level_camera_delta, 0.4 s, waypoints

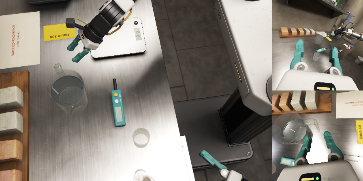R -210 825 503, -69 65 -32, -42 0 91, 33. L 138 679 95, -87 7 48, 48 -5 88, 72. Camera 977, 0 91 40, 100 0 0

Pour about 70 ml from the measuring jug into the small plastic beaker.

R477520488500498500500 L500499500500500500500
